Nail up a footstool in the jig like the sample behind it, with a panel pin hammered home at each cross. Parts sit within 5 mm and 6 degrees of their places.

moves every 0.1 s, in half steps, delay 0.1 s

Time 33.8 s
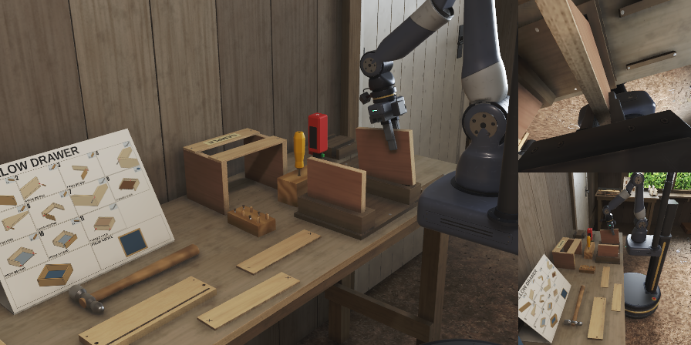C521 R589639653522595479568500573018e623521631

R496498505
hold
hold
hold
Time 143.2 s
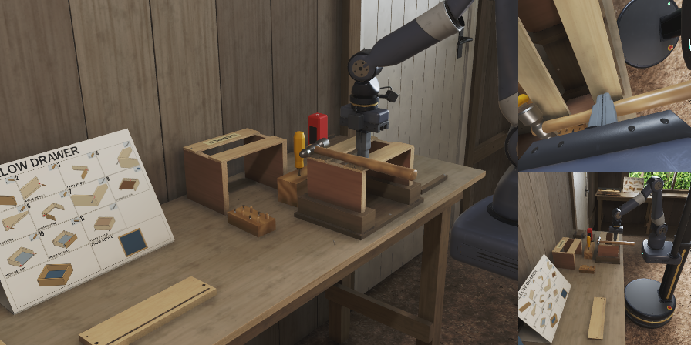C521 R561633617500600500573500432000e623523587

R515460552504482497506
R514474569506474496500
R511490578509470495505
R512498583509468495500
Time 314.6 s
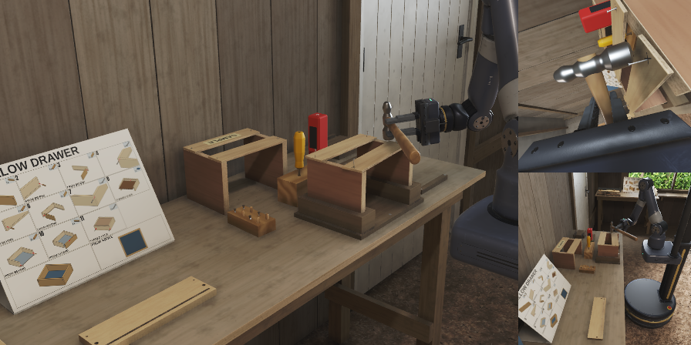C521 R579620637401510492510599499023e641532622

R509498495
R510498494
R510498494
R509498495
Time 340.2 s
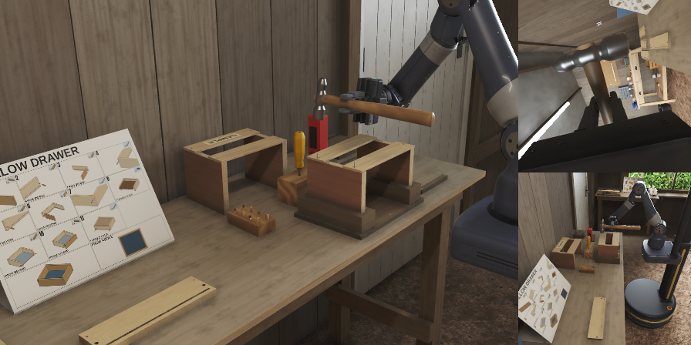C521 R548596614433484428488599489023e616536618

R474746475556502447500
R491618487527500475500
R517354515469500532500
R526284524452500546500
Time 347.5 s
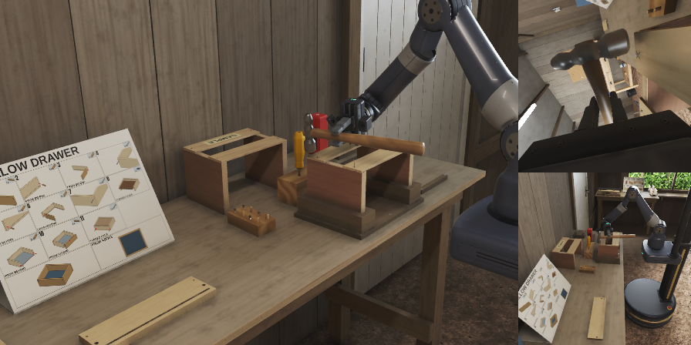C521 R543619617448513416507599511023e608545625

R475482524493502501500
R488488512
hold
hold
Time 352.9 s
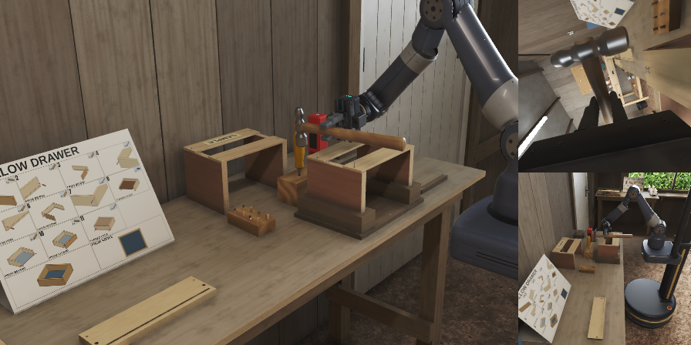C521 R537616619435510425508599506023e608543623

R604348476453470533500
R585386485466476526500
R530482492492490507500
R487634481533498478500
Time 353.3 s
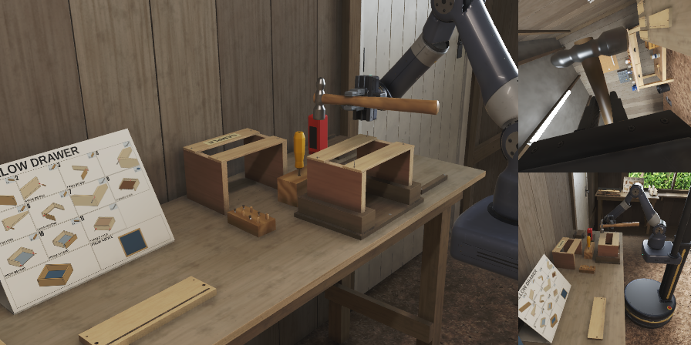C521 R551596616447484417494599484023e614539622

R478744467564500458500
R495594487527500486500
R517340521460502528500
R502504496499500502500
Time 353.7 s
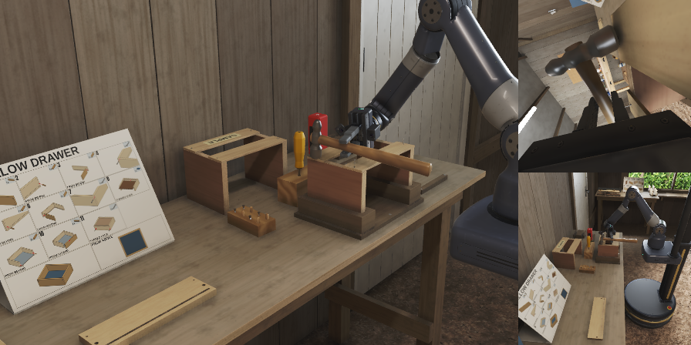C521 R548625612447514416510599511026e608545626

hold
hold
hold
hold
R502488501
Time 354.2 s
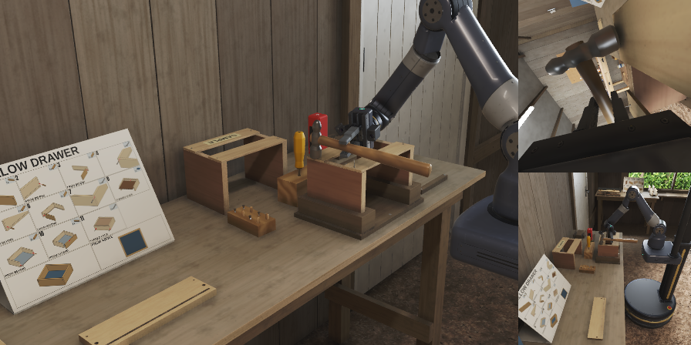C521 R548625612447515417509599512025e608545625

R502474501
R495466506494502499500
R485466513496506500500
R472470522496512503500
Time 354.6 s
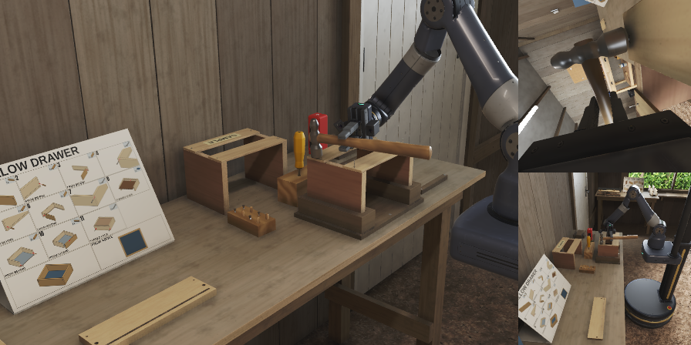C521 R547621613446513417509599509023e609544624

R463480527498516504500
R462486529497518505500
R466486524497514505500
R482490514498508504500
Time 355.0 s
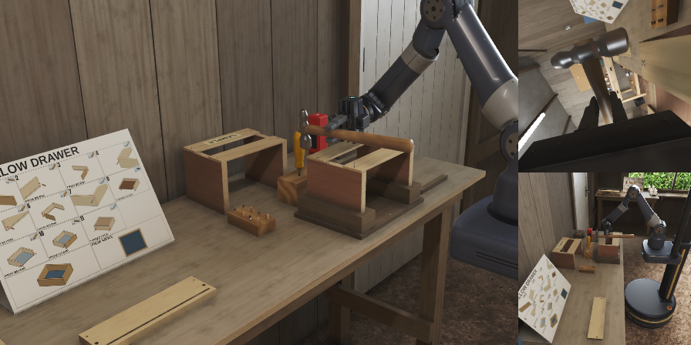C521 R539617619437510423508599506023e609543624

hold
hold
hold
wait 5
R532500513510500494500
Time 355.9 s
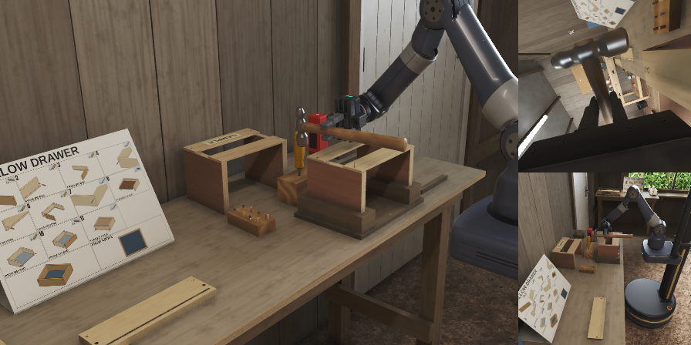C521 R537616620435509425508600506023e608544624

R562504527520502485500
R575504533524502483500
R568506530522500482500
R561510529522500482500
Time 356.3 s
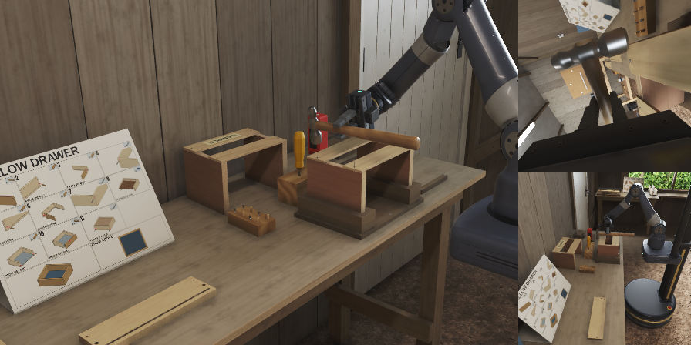C521 R547617625436524427517597517023e616539622

R559510526524500483500
R551512522524500483500
R542512520524500483500
R531514515524502483500
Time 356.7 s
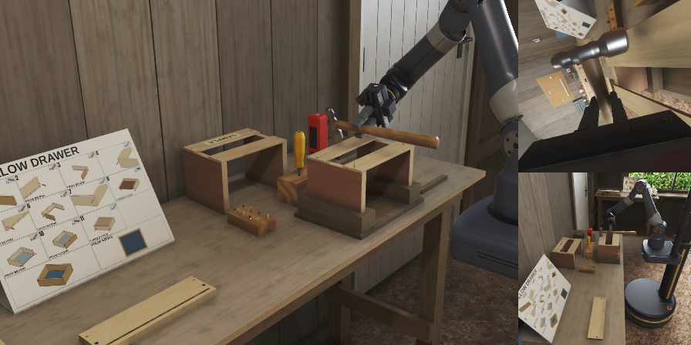C521 R560620631441545433531589533023e624533618

R523512511524502483500
R515510505522500482500
R507508503524500483500
R502506501524500483500
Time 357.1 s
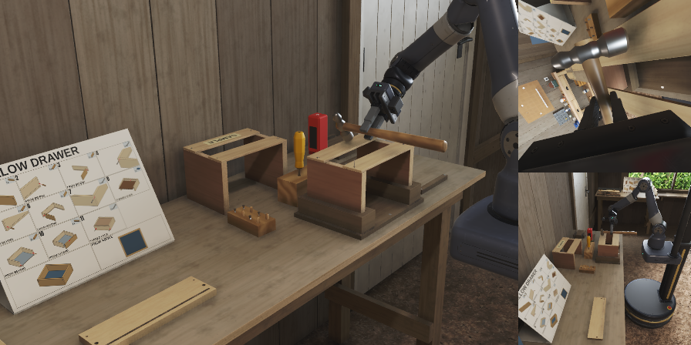C521 R565623633448564443543577547023e627529612

R502506501524500483500
R504506502522502482500
R504508502522502482500
R502508501524500483500
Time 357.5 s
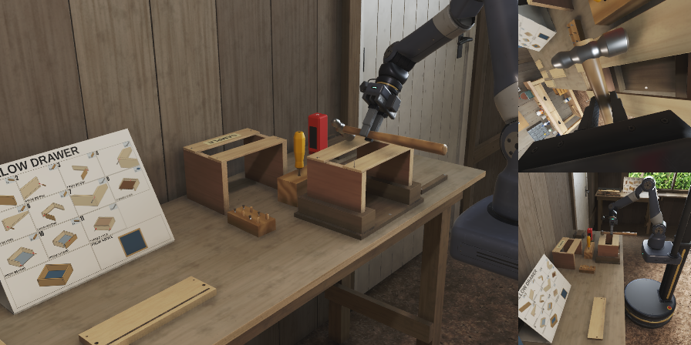C521 R565626634458579456554561558023e627526605

R502510501524500483500
R504510502522500482500
R504510502522500482500
R504508502523500484500
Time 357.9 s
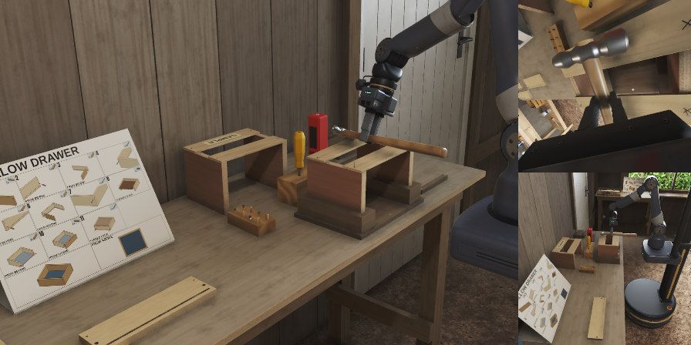C521 R565629634473592472563539568023e627524598

R504508502523500484500
R504510502524502483500
R504512502522502482500
R504512502522500482500
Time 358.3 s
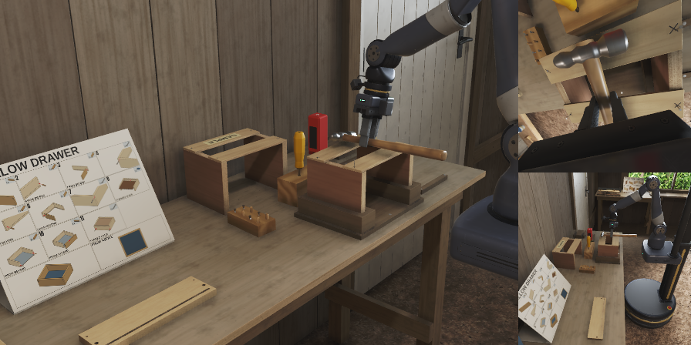C521 R566632634484598487567520572023e626524595

R504512502519500483500
R502510501511500490500
R502506501
R502504501
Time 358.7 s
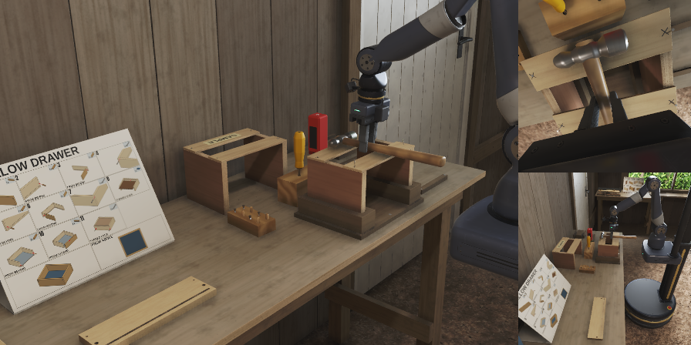C521 R566634635495600502568502573023e623524594

R502504501
hold
hold
hold
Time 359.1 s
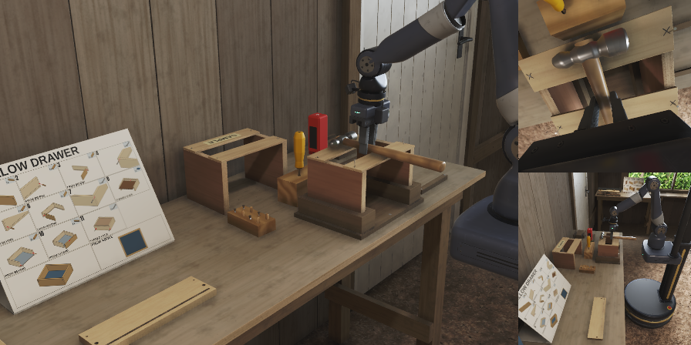C521 R566635635495600502568502573023e623524594

hold
hold
R500502500
R500506500498500499522
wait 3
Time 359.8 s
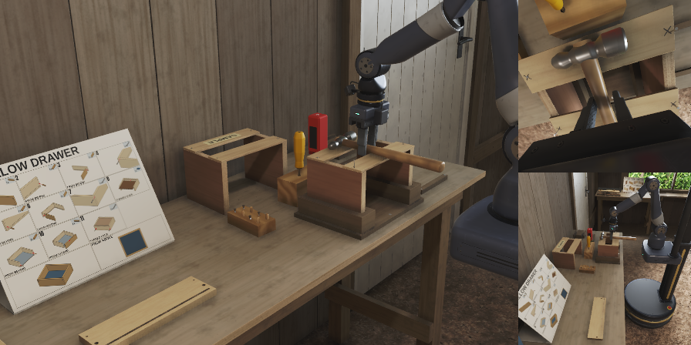C521 R566636635496600501568502573036e622525594

hold
hold
R495500506504500495500
R488500516507502490500
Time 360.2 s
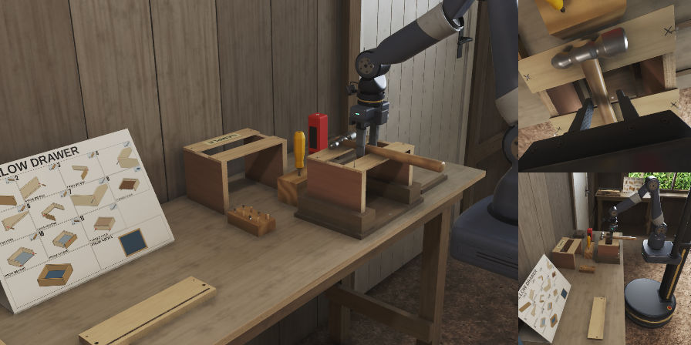C521 R566636635496600501568502573045e622525594

R484502519507502490500
R484502519507500490500
R484502519507500490500
R486502515505500489500
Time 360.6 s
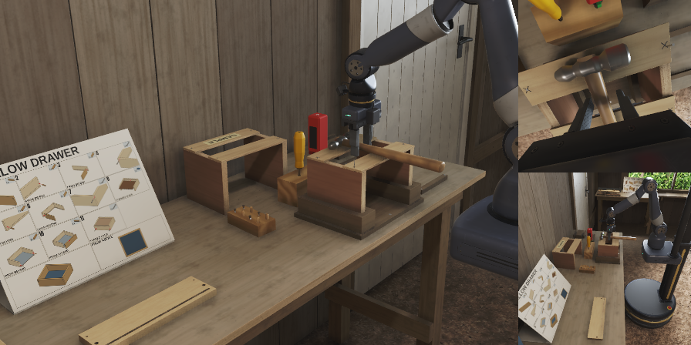C521 R562637639503600506569493573045e617527596

R491500509
hold
hold
hold
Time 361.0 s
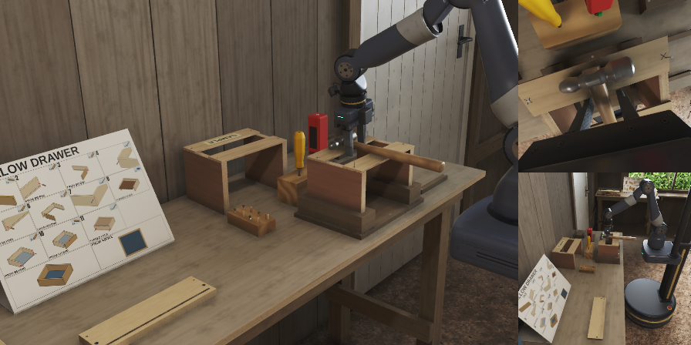C521 R560637641508599509568488572045e613529598

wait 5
R503504499500500500490
R503508499500500500460
R500506500500500500460
hold
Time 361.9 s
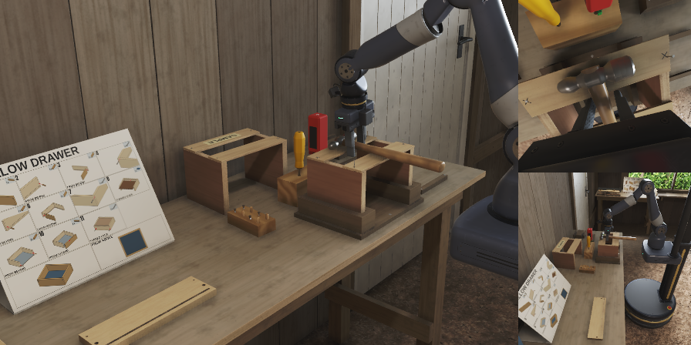C521 R560638641508599509568488572032e613529598

hold
hold
hold
R502478501
R504458502499500502500
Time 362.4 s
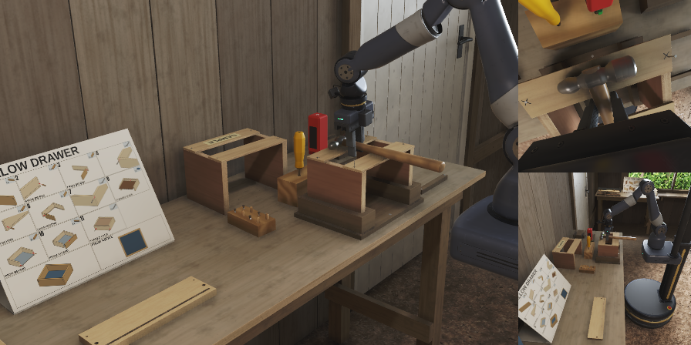C521 R560638641508599508568488572024e613529598

R505456503491504509500
R508462506482506518500
R508472511477506525500
R508482511476506526500
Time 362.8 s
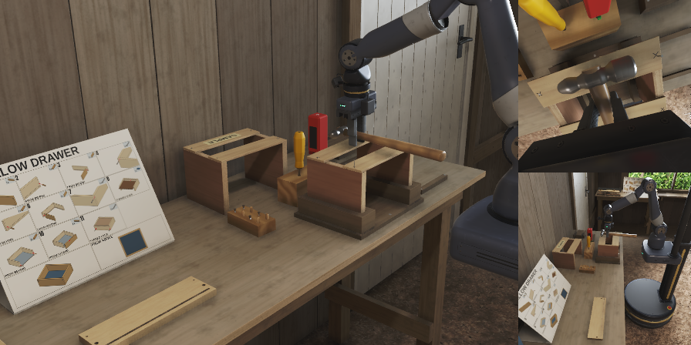C521 R561630642499600499571502571024e620526598

R508488511476506526500
R510486511476508528500
R510486511476508528500
R510486511476506526500
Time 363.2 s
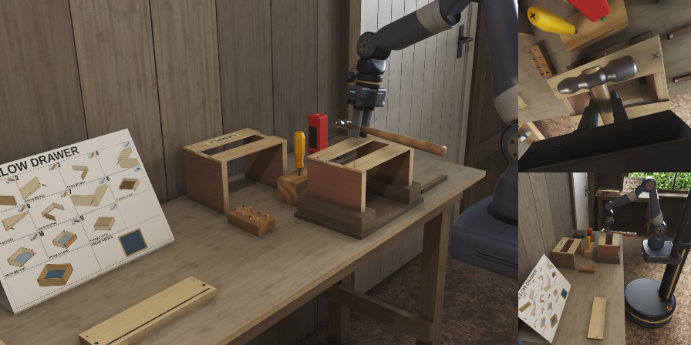C521 R562628644480597483571526565024e623526601

R508486511476506526500
R508484511478508527500
R510484511478508527500
R510484511477506529500
